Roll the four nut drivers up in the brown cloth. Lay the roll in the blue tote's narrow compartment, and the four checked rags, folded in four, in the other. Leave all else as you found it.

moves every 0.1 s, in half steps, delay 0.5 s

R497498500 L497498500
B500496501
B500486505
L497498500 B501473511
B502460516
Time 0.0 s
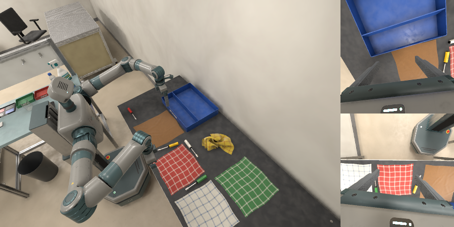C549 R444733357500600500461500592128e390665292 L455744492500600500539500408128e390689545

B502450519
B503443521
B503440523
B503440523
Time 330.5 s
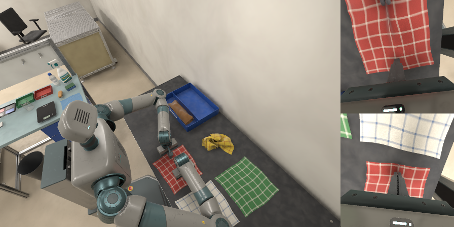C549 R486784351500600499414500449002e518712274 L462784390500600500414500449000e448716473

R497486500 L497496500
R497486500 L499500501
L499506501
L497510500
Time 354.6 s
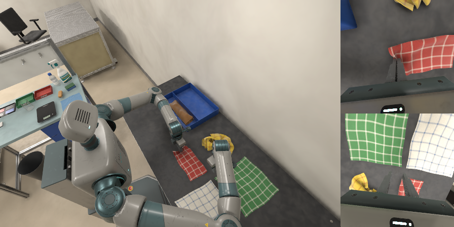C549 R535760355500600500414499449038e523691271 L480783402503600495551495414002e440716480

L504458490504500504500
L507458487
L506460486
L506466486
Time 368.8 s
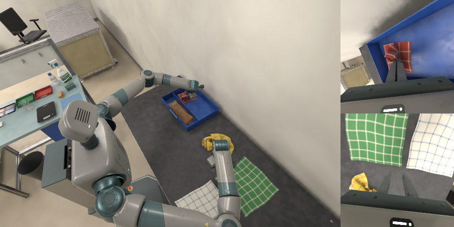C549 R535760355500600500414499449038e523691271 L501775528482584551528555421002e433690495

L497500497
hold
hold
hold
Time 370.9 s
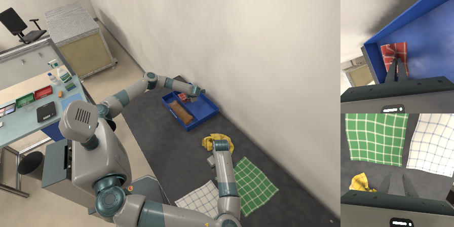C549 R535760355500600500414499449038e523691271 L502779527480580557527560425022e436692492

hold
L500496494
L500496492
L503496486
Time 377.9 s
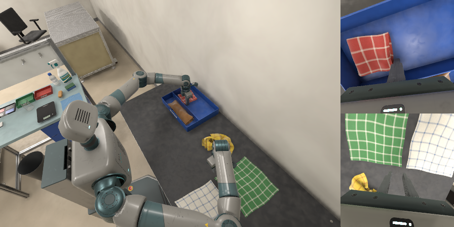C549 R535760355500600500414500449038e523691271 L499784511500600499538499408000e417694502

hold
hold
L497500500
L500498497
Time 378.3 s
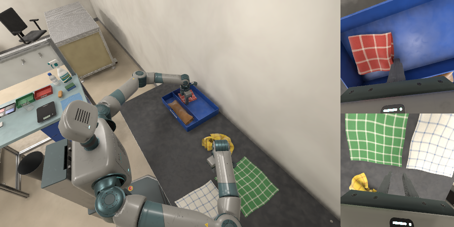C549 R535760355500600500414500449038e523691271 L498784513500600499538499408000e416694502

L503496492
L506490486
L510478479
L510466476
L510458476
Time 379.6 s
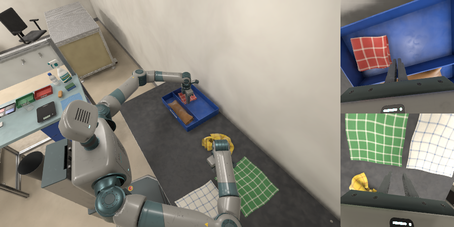C549 R535760355500600500414499449038e523691271 L502774508500600500538500408009e418690502

L519460482e531482489
L510476487
hold
L500494497
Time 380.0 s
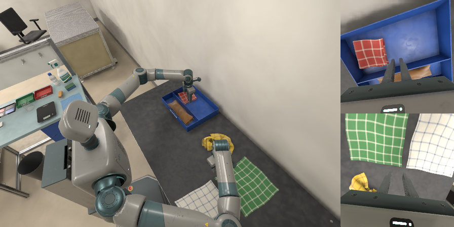C549 R535760355500600500414499449038e523691271 L506764503500600500538500408020e421686502

hold
hold
L494504511501500501500
L490510527501500501504
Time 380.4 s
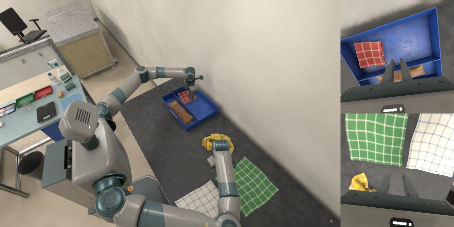C549 R535760355500600500414499449038e523691271 L509759501500600500538500408020e423684501

L485520542504498501500
L484526552504498501500
L484534552504498501500
L484540552504498501504
L485544545507498501500
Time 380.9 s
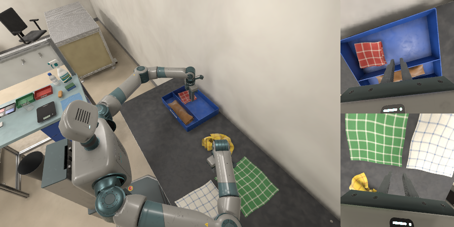C549 R535760355500600500414500449038e523691271 L509760502500600500538500408022e423684501

L485548542
L487552532507500501500
L490550524
L493542513504500501500
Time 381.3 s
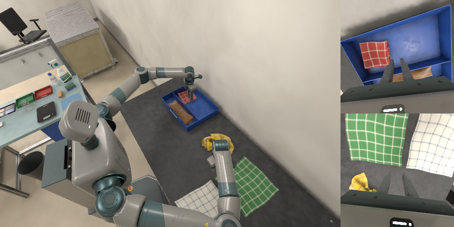C549 R535760355500600500414500449038e523691271 L506766512499600502540502408028e422686501

L494532508504500501503
L494526503
L496524501503500500500e511510492
L497522500503500500500e511506492
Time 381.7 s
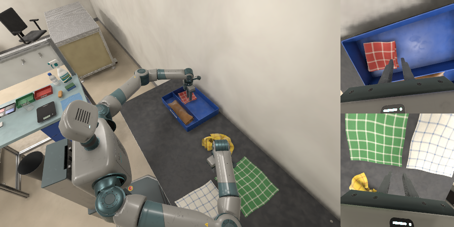C549 R535760355500600500414500449038e523691271 L504774518498600505540505409028e422691500

L497516500
L499510499
hold
hold
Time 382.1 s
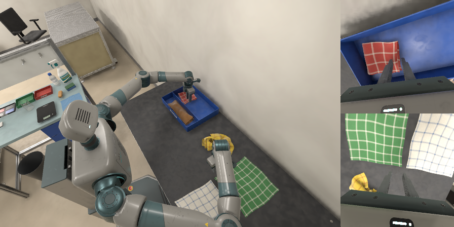C549 R535760355500600500414499449038e523691271 L503780519497600507540507409031e423693499

hold
hold
hold
L497500497
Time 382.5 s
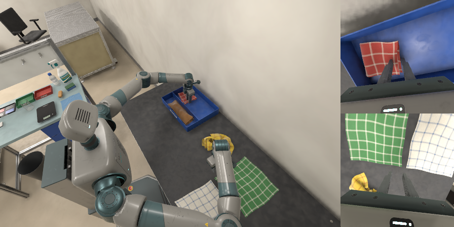C549 R535760355500600500414499449038e523691271 L503783520496600508540508409031e424693499

L497502497
hold
hold
L499504499
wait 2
L497502497500500500495
L497502500
L496504501500500500495
L496502504
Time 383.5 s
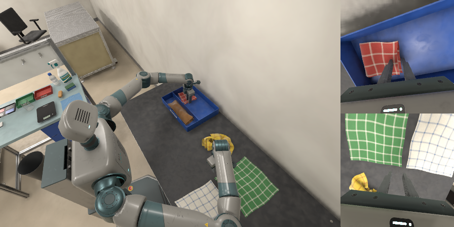C549 R535760355500600500414500449038e523691271 L503783520497600508540509409031e424694499

L494504506500500500495
L494502506
L493502504500500500496
L493502504
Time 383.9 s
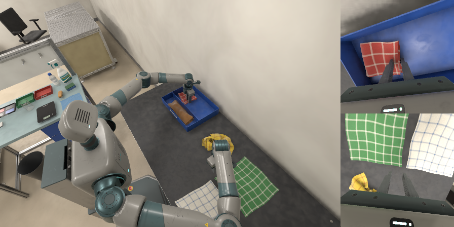C549 R535760355500600500414500449038e523691271 L503783520496600508540509409021e424694499

L493502504501500501496
L494502506
L494502506501500501497
L494502506
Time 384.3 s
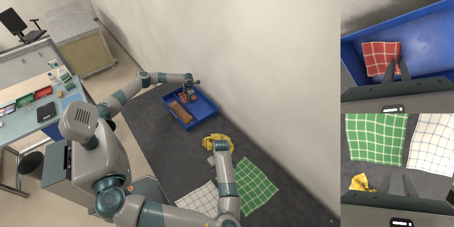C549 R535760355500600500414500449038e523691271 L502783521497600508540509409013e424694499

L494502506
L494502506
hold
hold
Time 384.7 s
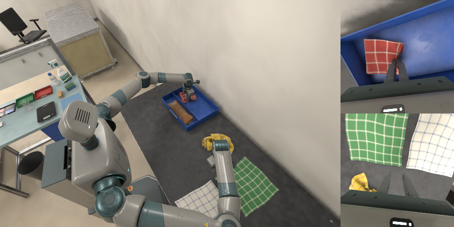C549 R535760355500600500414500449038e523691271 L502783522496600509540510409003e424693499

L496504501
hold
hold
hold
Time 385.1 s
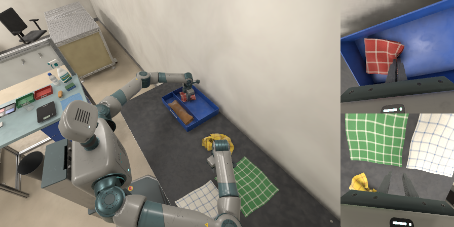C549 R535760355500600500414500449038e523691271 L502783523496600509540510409003e423693499

L496496499
L496490499
L497484497497500500500
L500480497
L501478493
L502478490
L502482487
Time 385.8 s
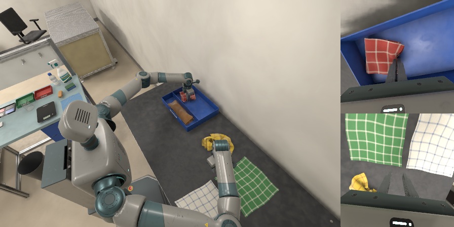C549 R535760355500600500414499449038e523691271 L501783523496599509540510409003e423693499

L503484486
L504486484
L504488484
L502490487
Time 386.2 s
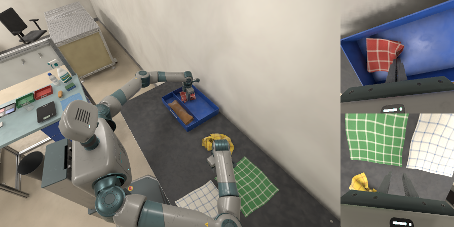C549 R535760355500600500414499449038e523691271 L502780522496600508540509409003e423692500

L500494492
hold
hold
L500498494500498500500
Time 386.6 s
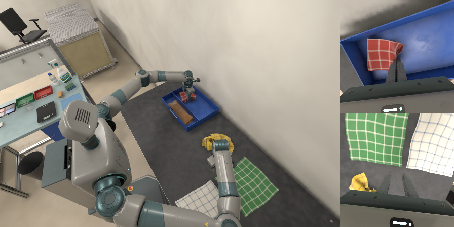C549 R535760355500600500414499449038e523691271 L503778520496600508540509409003e423691500

L502500490500494500500
L504504484500490500500
L506506480500486500500
L507504476500484500500
L509502475500482500500
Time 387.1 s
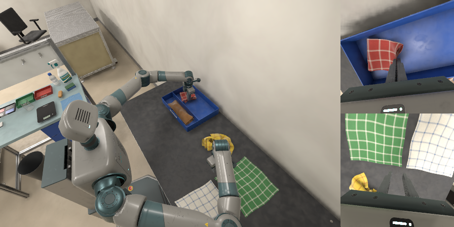C549 R535760355500600500414499449038e523691271 L503777519496600508540509409003e423691500

L509500475501484499500
L509498475501484499500
L506496475500484500500
L506496475500484500500
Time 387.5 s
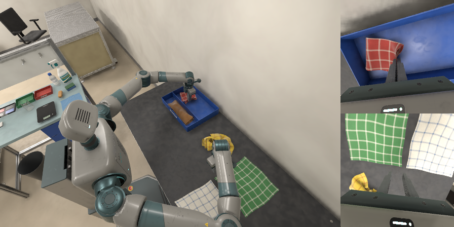C549 R535760355500600500414499449038e523691271 L504778517496600507547509412003e424692499

L506494475500484500500
L504490479500488500500
L499480487499492499500
L493470499497498497500
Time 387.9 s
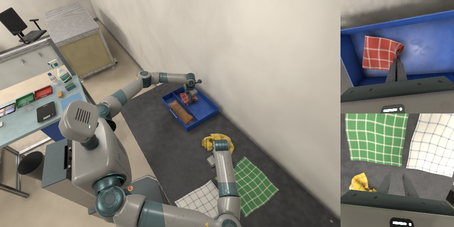C549 R535760355500600500414499449038e523691271 L506779513495600507555509417003e426693498

L489464506497502497500
L487462510496504499500e493482507
L487462513496504499500e493480507
L489462514496504499500
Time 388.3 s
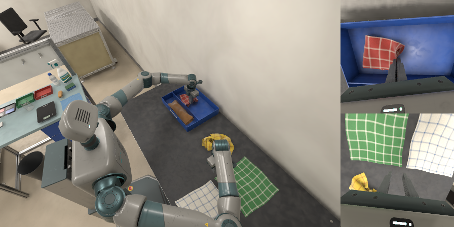C549 R535760355500600500414499449038e523691271 L507778509495600507561509421003e427692497

L488464517497504497500
L486464520497504497500
L484464524496506496500
L483466525494506497500
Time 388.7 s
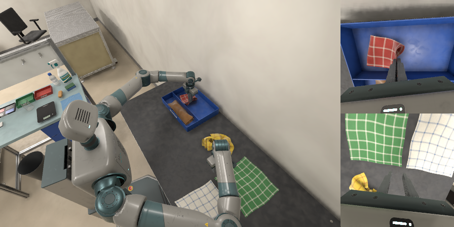C549 R535760355500600500414500449038e523691271 L505772511496600505560506421003e424689500

L481468527496506499500
L481470527496506499500
L480472528
L480474531499504499500
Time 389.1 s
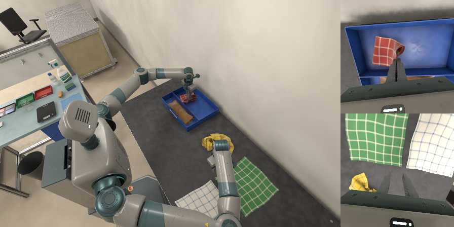C549 R535760355500600500414499449038e523691271 L503766514498600503558503419003e420687502

L478476532499504499500
L478478532500506500500
L477478534
L477480534501504499500
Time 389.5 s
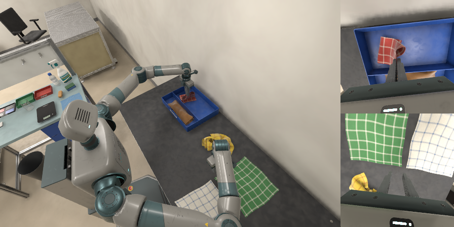C549 R535760355500600500414499449038e523691271 L500761519499600500555500417003e417685503

L477482534501504499500
L478484532
L480488528
L484490521
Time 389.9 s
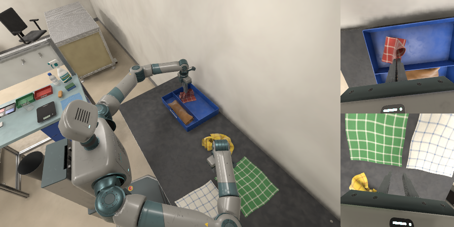C549 R535760355500600500414499449038e523691271 L497758525500600499553500415003e414683505

L490494513
hold
hold
hold
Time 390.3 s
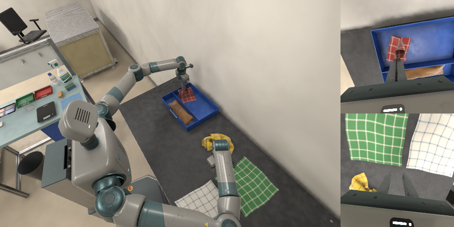C549 R535760355500600500414499449038e523691271 L493755531500600500551500414003e411682506

hold
hold
L499496496500502500500
hold
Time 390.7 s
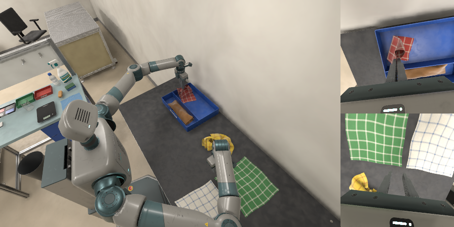C549 R535760355500600500414499449038e523691271 L492755533500600500551500414003e411682506

hold
hold
hold
L501500499504502501500
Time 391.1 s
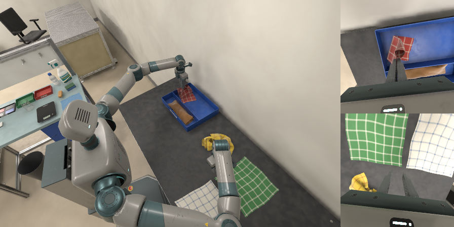C549 R535760355500600500414499449038e523691271 L492755533500600500551500414003e411682506

L506504500507506504500e526494492
L513510502513510507500
L517514503517514509500
L517518500521516510500
L514522497523516509500
L510524496523516509500
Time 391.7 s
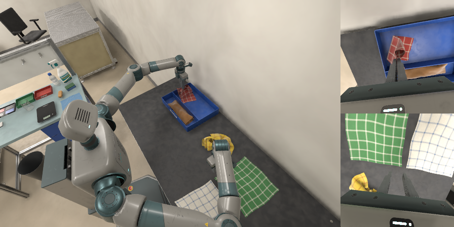C549 R535760355500600500414499449038e523691271 L493755533499600501550502413003e412682505

L509524492523516509500
L504524487523518509500
L503524483524518507500
L503526480524516507500
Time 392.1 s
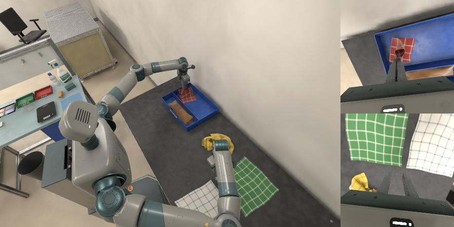C549 R535760355500600500414499449038e523691271 L495758534494599511543512410003e417682504

L502526479523514506500
L502526479523512506500
L502526482521512504500
L500526483520508506500
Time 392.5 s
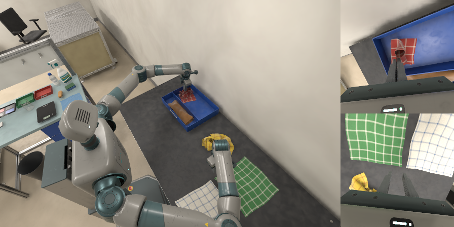C549 R535760355500600500414499449038e523691271 L497763533491597524533526409003e419683502

L500524486518506504500
L502522487517504503500
L502522487517504503500
L500522489516504502500
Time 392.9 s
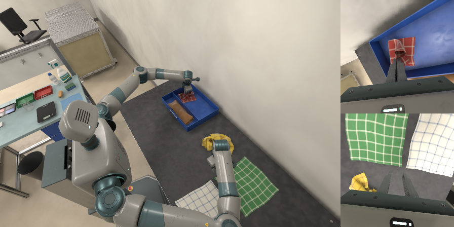C549 R535760355500600500414499449038e523691271 L497768530490592538524539411003e421686501

L499522490514502503500
L499522493514502503500
L500518494511500503500
L500514497510500502500
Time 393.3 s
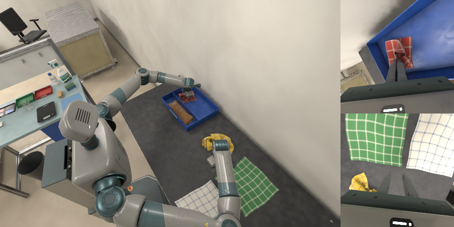C549 R535760355500600500414499449038e523691271 L498772528489587548519550415003e424688500

L499510496
L497504497504500501500
L497500497
hold
